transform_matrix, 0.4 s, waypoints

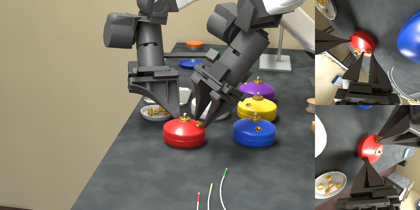R 422 19 46, -17 60 -78, -19 76 62, 0. L 367 59 51, 56 20 -81, -76 52 -39, 21. Camera 341 1004 454, 11 -92 -37, -99 -13 1
right matrix: -0.967 -0.190 -0.169 0.422 -0.254 0.762 0.596 0.019 0.016 0.620 -0.785 0.046; gripper: 0.000
left matrix: -0.341 -0.759 0.555 0.367 -0.831 0.520 0.200 0.059 -0.440 -0.393 -0.807 0.051; gripper: 0.021

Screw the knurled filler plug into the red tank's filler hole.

right matrix: -0.967 -0.190 -0.169 0.422 -0.254 0.761 0.596 0.019 0.015 0.620 -0.785 0.046
left matrix: -0.374 -0.738 0.562 0.367 -0.807 0.558 0.195 0.059 -0.458 -0.380 -0.804 0.051; gripper: 0.010
